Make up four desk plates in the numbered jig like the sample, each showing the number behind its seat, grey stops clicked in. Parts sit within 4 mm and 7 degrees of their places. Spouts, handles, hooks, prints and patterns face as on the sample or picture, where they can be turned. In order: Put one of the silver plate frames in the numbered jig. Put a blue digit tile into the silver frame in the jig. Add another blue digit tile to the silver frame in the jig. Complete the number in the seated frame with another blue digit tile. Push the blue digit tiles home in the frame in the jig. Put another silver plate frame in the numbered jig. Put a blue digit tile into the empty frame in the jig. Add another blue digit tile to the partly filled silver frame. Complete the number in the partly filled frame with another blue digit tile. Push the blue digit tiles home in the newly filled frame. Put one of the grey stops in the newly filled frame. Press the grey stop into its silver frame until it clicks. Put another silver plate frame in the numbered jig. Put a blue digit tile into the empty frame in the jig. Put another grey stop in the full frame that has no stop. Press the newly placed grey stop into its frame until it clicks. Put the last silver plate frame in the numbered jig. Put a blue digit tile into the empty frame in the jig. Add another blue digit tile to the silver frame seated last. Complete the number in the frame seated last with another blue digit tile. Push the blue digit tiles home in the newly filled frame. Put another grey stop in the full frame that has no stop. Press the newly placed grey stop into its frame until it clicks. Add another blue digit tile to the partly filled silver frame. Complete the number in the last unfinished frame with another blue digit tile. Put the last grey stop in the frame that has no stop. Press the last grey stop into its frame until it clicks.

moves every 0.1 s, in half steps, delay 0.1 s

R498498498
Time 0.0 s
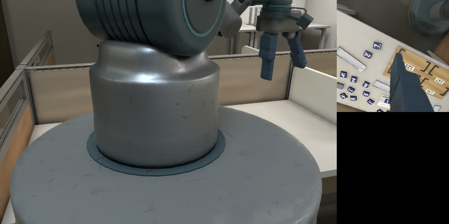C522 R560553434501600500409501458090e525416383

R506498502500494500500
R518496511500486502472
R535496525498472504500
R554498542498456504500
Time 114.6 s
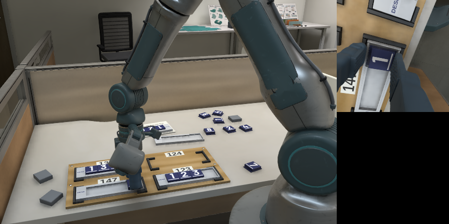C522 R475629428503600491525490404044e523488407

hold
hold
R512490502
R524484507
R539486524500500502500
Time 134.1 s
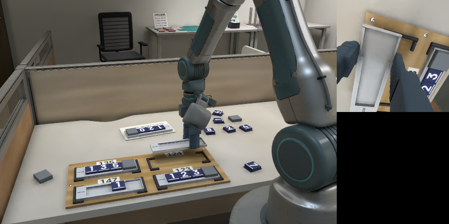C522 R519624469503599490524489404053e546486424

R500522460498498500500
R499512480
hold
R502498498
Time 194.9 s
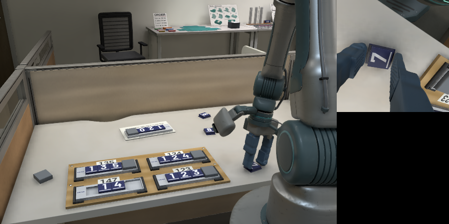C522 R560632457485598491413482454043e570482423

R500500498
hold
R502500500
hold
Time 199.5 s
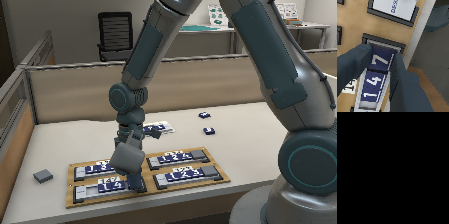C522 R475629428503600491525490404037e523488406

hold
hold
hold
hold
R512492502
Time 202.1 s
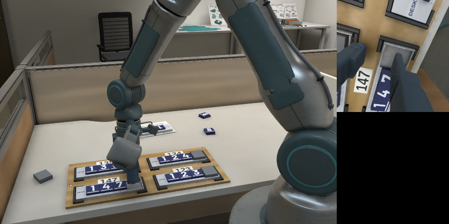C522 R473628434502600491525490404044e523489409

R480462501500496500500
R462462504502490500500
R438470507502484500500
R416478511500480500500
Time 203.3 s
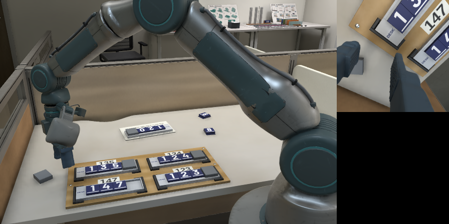C522 R421620440507600493563490423053e493515412

R442526506500486504500
R464524505500492504500
R486514503502496502500
hold
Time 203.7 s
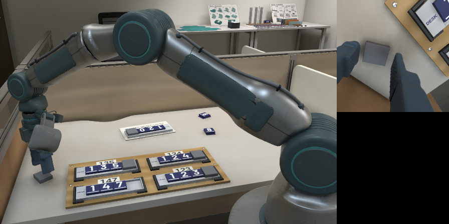C522 R409625442507600494570491429053e487526413

R502496498500500502500
hold
R502498500
R500508500
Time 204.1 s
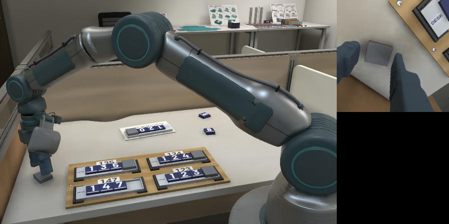C522 R409626442506600494570491429053e487526413

R498518498
R500526496
R502524498
R504514498
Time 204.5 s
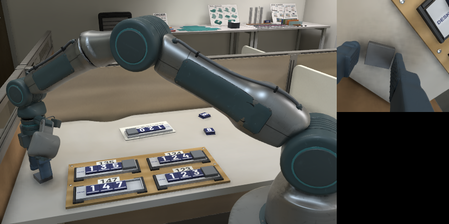C522 R408631442506600494570491429053e485529414

R502504500500500502485
hold
R502496502
hold
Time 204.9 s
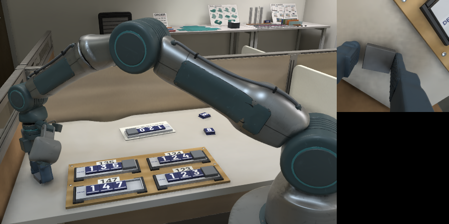C522 R408632442506600494570491429045e485529414

R502496500
hold
R502496498500500500492
hold
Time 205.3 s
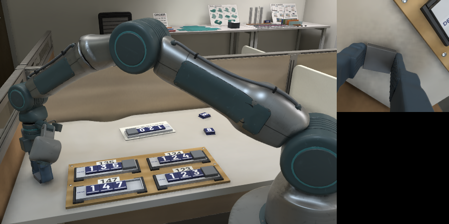C522 R408632442506600494570491429043e485529414

hold
hold
R504478498
R508456498500502500500
R524442495500506500500
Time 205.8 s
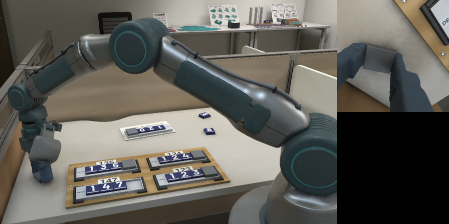C522 R408629442506600494570491429043e487526414

R544446490500510500500
R569456485500514500500
R591468480500520498500
R607480476500524498500
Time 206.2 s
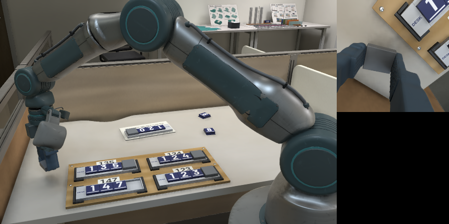C522 R420620439505600493564492423043e497510411

R615488473498526498500
R619492473498526498500
R619496473498526498500
R617502473498526498500
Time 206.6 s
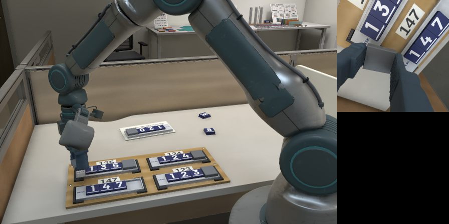C522 R444618434504600492547491412043e513495407

R615506475498526498500
R603512476498522498500
R587518479500518498500
R563520487500514498500
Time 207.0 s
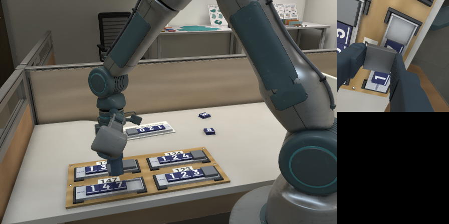C522 R467620429502600490531490405043e524487405

R542518492500510498500
R522510495
hold
hold
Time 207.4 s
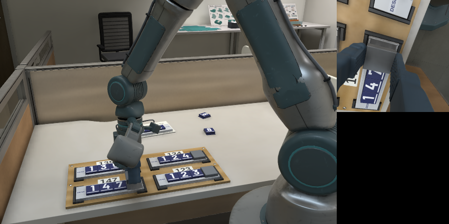C522 R475624427503599490525490404043e526486405

hold
R504506498
R504514496
R504516498
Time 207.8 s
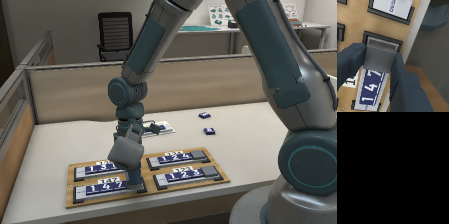C522 R475626427503599490525490404043e525487405

R502514500
R502508500
R502504498500500502510
R502500498500500502509
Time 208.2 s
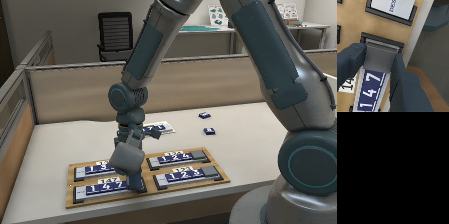C522 R475628427503599490525490404044e523488406

hold
hold
hold
hold
hold
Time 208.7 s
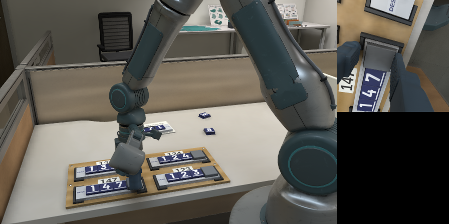C522 R475628427502599490525490404052e523488406

hold
R502482496
R502470498
R497476520
R490490542
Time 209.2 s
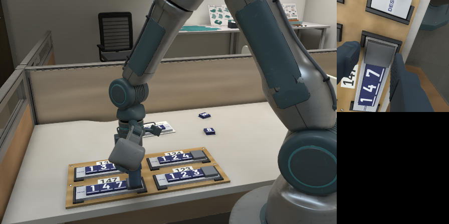C522 R475624428502600490525490404052e526486406

R493504534
R500512512
R502516500
R502520498
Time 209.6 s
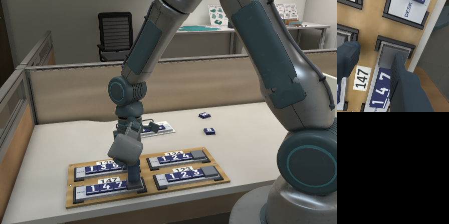C522 R474627433502599490525490404052e523489409

R502520498
R502526498
R502530498
R502532498
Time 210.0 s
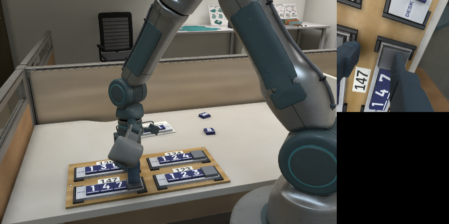C522 R474627433502599490525490404052e522489409

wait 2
R502510498
R502490496
R505484486
R509484474
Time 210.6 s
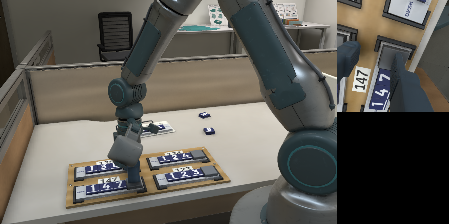C522 R473626433502599490525490404052e524488408

R511492468
R511500470
R507508482
R502512496
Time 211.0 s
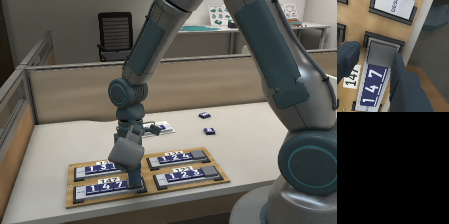C522 R475626426502600490525490404052e525487405

R500510504
R500504504
R502500502
hold
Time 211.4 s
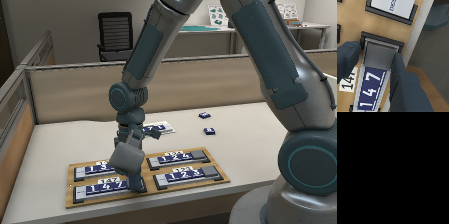C522 R475628427502599490525490404052e523488406

R502498500500500500489
hold
hold
hold
hold
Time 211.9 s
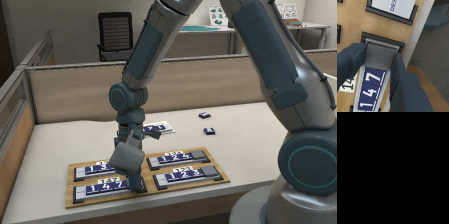C522 R475628427502599490525490404043e523488406

R502498498500500500497
hold
R502494500
R502492500
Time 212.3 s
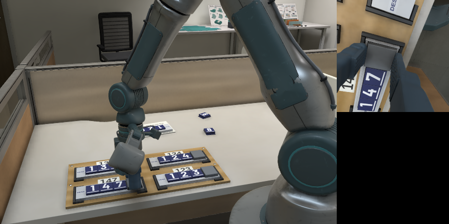C522 R475628427502599490525490404042e523488406

R502492500
hold
hold
hold
R504502498
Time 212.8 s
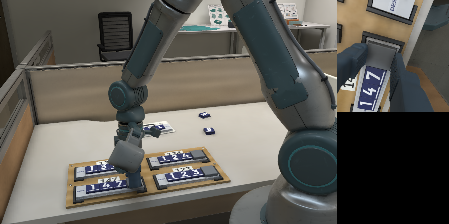C522 R475627427502599490525490404041e524487406

R504504498500500500512
hold
R502504498
hold
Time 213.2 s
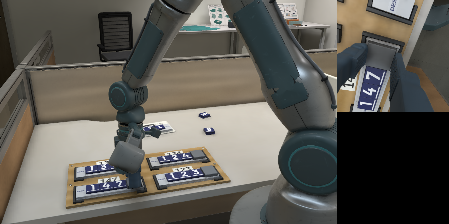C522 R475628427502600491525490404053e523488406

hold
hold
R504494498
R504478498
R502456496500500500537
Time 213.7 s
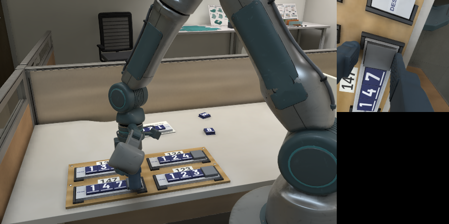C522 R475628427503599490525490404053e524487406

R502428496502500502500
R502410498506500502500
R502400500510500502500
R502402500512500502500
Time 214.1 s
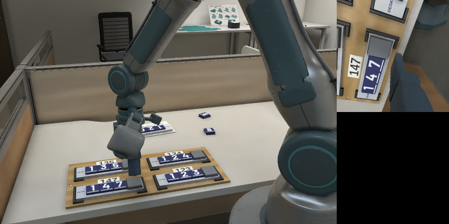C522 R475611427501600493525493403090e536480398

R502418498510500500500
R502440498506500500500
R502468500504500500500
hold
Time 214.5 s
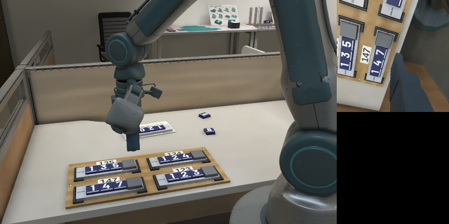C522 R475596427500600500525500403090e545477393

hold
hold
hold
hold
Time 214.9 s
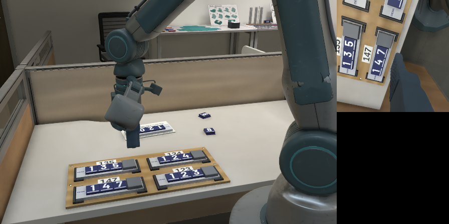C522 R475596427500600500525500403090e545477393

hold
hold
hold
hold
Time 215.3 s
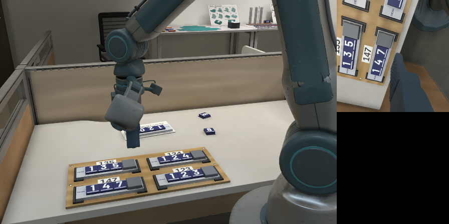C522 R475596427500600500525500403090e545477393

hold
hold
hold
hold
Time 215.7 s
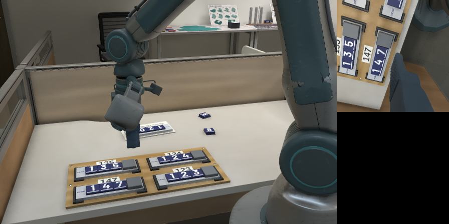C522 R475596427500600500525500403090e545477393

done
